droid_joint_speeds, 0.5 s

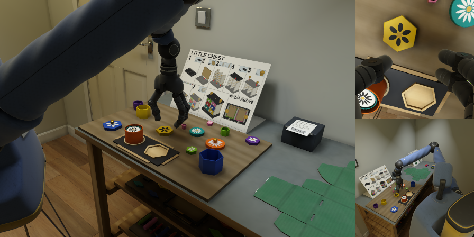R joints 128 18 -112 116 -65 28 -125, 621 30 93, -1 1 -100, 68 -73 -1, 65, tips 0 -44 177, 15 43 178, -15 43 178. Torso joints 429. Base. Camera 300 -876 545, 33 84 -42, 93 -36 2

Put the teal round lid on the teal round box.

[-0.09, -0.02, -0.05, -0.21, -0.05, -0.02, 0.49, 0.57, 0.000, 0.000, 0.000, 0.000, 0.000, 0.000, 0.000, 0.000, 0.000, 0.000, 0.000, 0.000, 0.000]
